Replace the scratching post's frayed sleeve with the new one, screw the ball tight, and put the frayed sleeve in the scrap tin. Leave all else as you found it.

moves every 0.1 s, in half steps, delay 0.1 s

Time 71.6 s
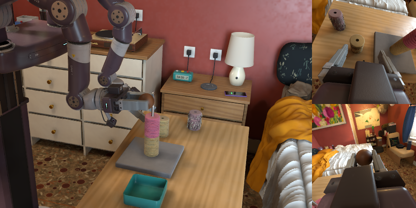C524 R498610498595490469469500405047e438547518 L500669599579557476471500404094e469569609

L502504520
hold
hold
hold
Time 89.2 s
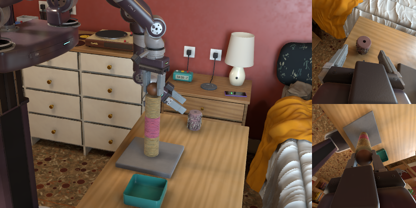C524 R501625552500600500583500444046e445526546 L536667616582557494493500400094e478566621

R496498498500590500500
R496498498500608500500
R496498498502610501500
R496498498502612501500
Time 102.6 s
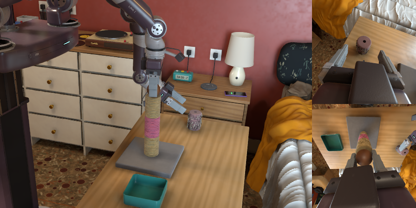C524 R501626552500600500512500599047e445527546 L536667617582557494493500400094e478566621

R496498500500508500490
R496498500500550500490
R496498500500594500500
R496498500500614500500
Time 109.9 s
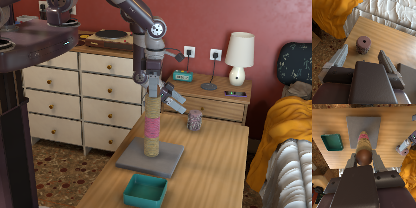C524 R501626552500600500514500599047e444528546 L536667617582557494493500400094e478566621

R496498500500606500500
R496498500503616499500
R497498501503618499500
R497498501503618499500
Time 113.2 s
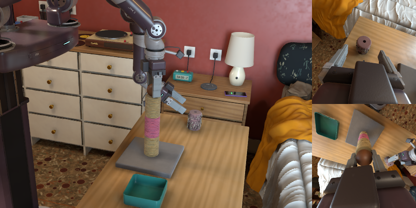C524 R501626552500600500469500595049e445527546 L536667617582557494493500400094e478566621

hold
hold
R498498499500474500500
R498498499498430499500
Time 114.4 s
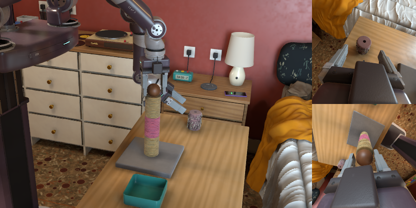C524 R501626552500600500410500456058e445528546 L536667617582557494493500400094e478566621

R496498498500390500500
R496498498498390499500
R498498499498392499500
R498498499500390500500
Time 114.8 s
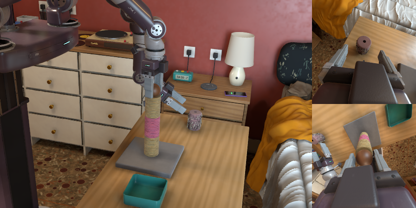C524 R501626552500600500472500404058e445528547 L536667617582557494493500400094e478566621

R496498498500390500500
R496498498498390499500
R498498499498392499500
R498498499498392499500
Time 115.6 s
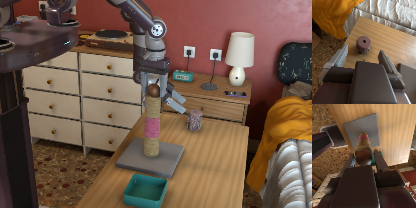C524 R501627552500600500598500481058e445528546 L536667617582557494493500400094e478566621

R498496499498390499500
R498498499498390499500
R496498498500390500500
R496498498500392500500
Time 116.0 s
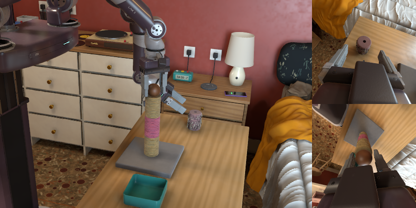C524 R501626552500600500579500561058e445528546 L536667617582557494493500400094e478566621

R496498498498416499500
R496498498498460499500
hold
hold
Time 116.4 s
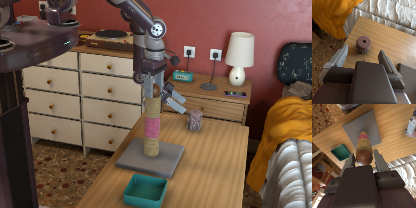C524 R501626552500600499551501586058e445528547 L536667617582557494493500400094e478566621

R498498499501500498460
R498498499501500498460
R497498501500500500460
R497498501502500501490
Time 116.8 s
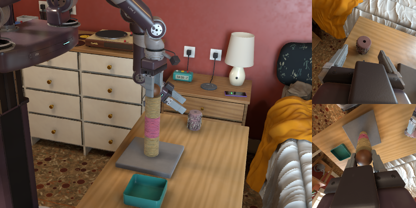C524 R501626552500600500551500586046e445528547 L536667617582557494493500400094e478566621

R497498501502508501490
R497498501500542500490
R497498501500580500500
R497498501500600500500
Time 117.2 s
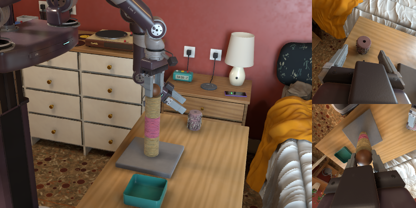C524 R501626552500600500575500567046e445528546 L536667616582557494493500400094e478566621

R497498501501608498500
R497498501503610499500
R497498501503608499500
R497498501503608499500
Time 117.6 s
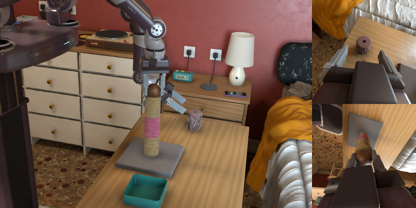C524 R501626552500600500600500491046e444528546 L536667617582557494493500400094e478566621

R497498501502608501500
R497498501502610501500
R497498501502610501500
R498498499502608501500
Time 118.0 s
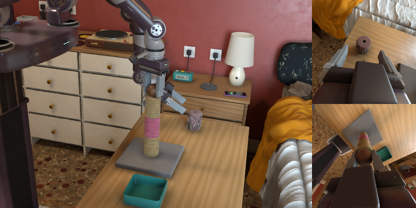C524 R501626552500600499562499421046e444528547 L536667617582557494493500400094e478566621

R498498499503608499500
R500498500503608499500
R500498500503610499500
R500498500503608499500
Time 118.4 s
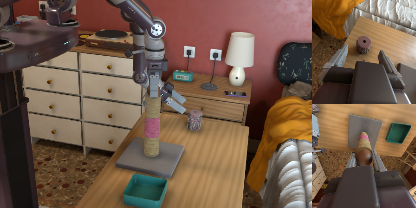C524 R501626552500600499484499401046e445528547 L536667617582557494493500400094e478566621

R498498499503606499500
R498498499503604499500
R498498499503602497500
R498498499503598497500
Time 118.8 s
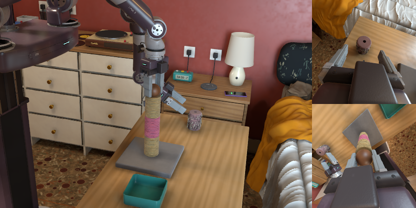C524 R501627552499600499418498442046e445528547 L536667617582557494493500400094e478566621

R498498499503594497500
R498498499502586496500
R498498499502576496500
R498498499501562498500
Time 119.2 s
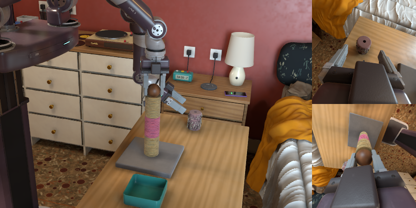C524 R501627552499600500400499503046e445528546 L536667617582557494493500400094e478566621

R498498499499548497500
R498498499499528497500
hold
hold
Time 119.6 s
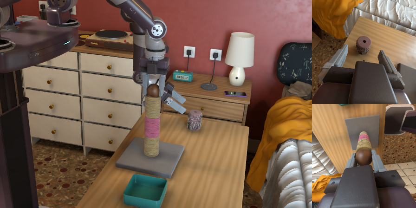C524 R501627552499600500403499523046e445528546 L536667617582557494493500400094e478566621

R498498499501504498540 L511508500
R498494499501504498540 L525522497
R496478498499504497540 L540536497
R495460496498504499518 L552544496
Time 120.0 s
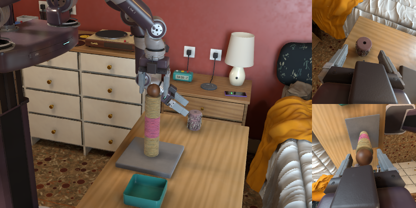C524 R501625552500600500403500524086e444527546 L542672616582557494493500400094e479572621

R487440486500504500500 L549538497
R474430469500506500500e477438482 L541528496e502528501
R455450446500512500500 L534520497e500536500
R440476427499516502500 L528514496e491536501
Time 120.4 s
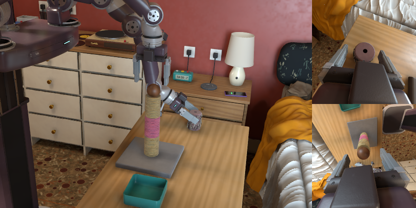C524 R496613546501600500405501530094e438515543 L553679616582557494493500400094e479582621

R433490417501518503500 L514506497e493522501
R435492418499520502500e471462455 Le502506501
R433494417499522502500e472466458 L498498499
R433494417499522502500e468470456
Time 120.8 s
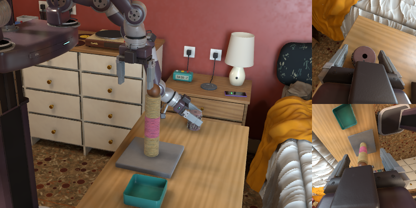C524 R482611529501600500410500544094e431506533 L555681615582557494493500400094e478585621

R432494419499522502500e468476456
R434494420499524502500e468478458
R435494418499526502500e468482458
R438494422497526501500e467486460
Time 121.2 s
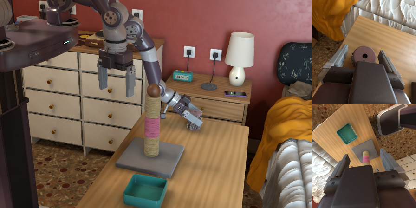C524 R468610512500600501420500559094e423501524 L555681615582557494493500400094e478585621

R448496437497522501500e475490468
R461496458499514502500e485494479
R480496476499508502500e494498489
Re502502496
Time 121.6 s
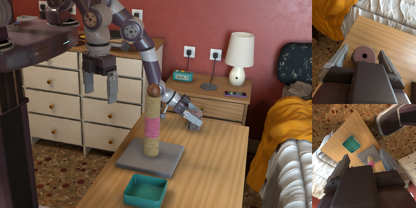C524 R460609502500600500427500569094e418499519 L555681615582557494493500400094e478585621

hold
hold
hold
hold
L498498499500500500460
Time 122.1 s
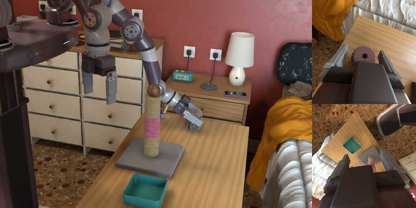C524 R460609502500600500427500569094e419499519 L555681615582557494493500400094e478585621

L498498499500500500460
L497498501500500500460
L497498501500500500460
L497496501500500500490
L498496499500500500490
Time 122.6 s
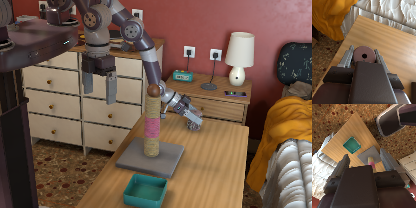C524 R460609502500600500427500569094e419499519 L555681615582558494493500400059e478585621

L498496499501500498490
hold
L497498501500500500500
hold
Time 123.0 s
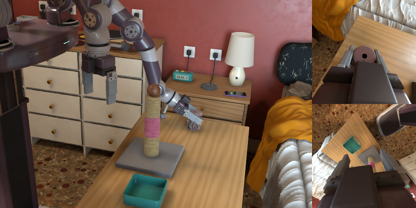C524 R460609502500600500427500569094e419499519 L555681615582557494493500400059e478585621

L500484500
L503464503
L496440500
L478422491500502500500
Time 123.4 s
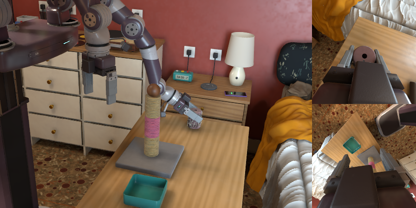C524 R460609502500600500427500569094e419499519 L555676616582557494493500400059e480577621

L454428476500506500500
L424456459500510500500
L406476450501512498500
L401482447501514498500
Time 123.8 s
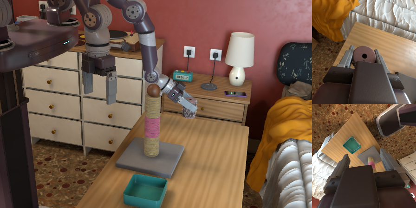C524 R460609502500600500427500569094e419499519 L542664610581558490488500401059e479563617

L401482447498516499500
L400482449498516499500
L398482448498518499500
L399484447500520500500
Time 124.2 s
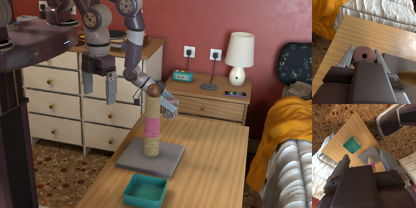C524 R460609502500600500427500569094e419499519 L521660599580558481477500403059e473557609

L399484447500522500500
L397482446498524499500
L398482444498528499500
L399484440498530499500
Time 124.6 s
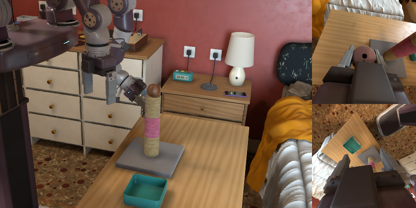C524 R460609502500600500427500569094e419499519 L499656588575558468461500408059e466556600

L404486434498534499500
L412490422500536500500
L428494409500536500500
L448500398500536500500
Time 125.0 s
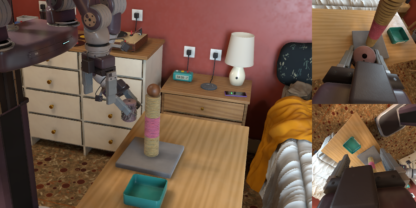C524 R460609502500600500427500569094e419499519 L479654572565558451440500420059e456555586

R497500501 L470506390500534500500
L491510388500528500500
L509512391499520502500
L521514394499516502500
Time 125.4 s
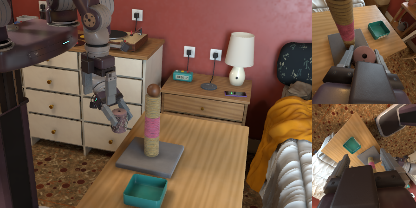C524 R460610501500600500427500569094e419499519 L475656548554557438424501435059e450555576

L525516395500514500500
L527516394500512500500
L527516394502510501500
L528514397502508501500
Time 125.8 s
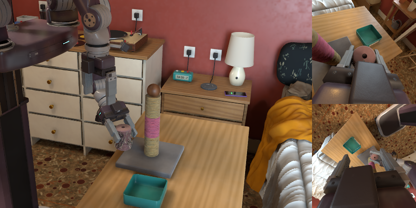C524 R460610501500600500427500569094e419499519 L481660525548557433418500442059e449560570

L528514397500508500500
L530514398500508500500
L539512408
L553510427499500502500
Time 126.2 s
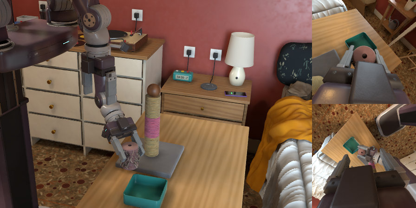C524 R460610501500600500427500569094e419499519 L488664502544557431415501447059e448569565

L558506449499496502500
L555502467500494500500
L538500481
hold
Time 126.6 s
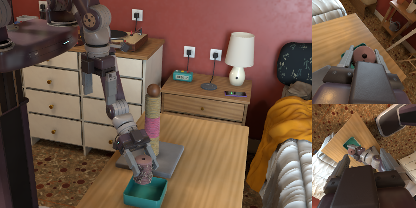C524 R460610501500600500427500569094e419499519 L500666491545558432417500445059e450578565

hold
hold
hold
hold
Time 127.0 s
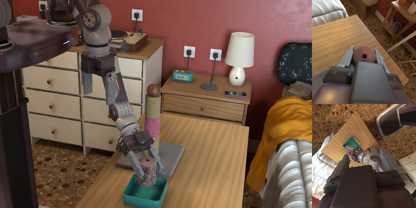C524 R460610501500600500427500569094e419499519 L500666490546558432417500444059e450578565

hold
L502498505
hold
hold
hold
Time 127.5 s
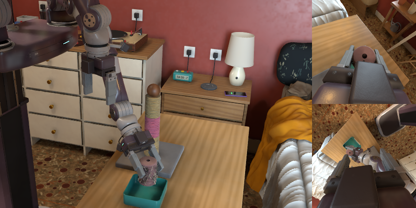C524 R460610501500600500427500569094e419499519 L501666491546558432417500444059e451579566

L498514504
L498534504
L498548504
L498550504
